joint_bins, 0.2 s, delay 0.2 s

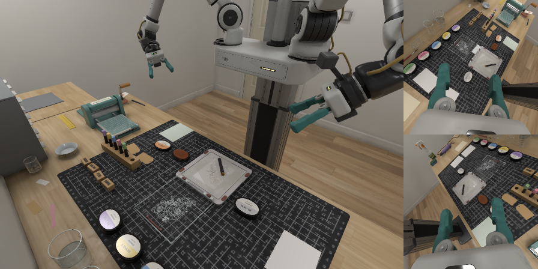R joints 48 38 5 117 -129 -67 -141, 371 -276 336, 26 78 -57, 88 -44 -19, 72. L joints 36 36 -4 101 -126 -70 -137, 458 319 393, 34 -67 -66, -91 -42 -3, 72. Torso joints 856. Camera 887 446 618, -60 -57 -56, -69 72 0

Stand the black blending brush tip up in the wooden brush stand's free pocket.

128 128 128 128 128 128 128 255 128 128 128 127 128 128 128 255 113
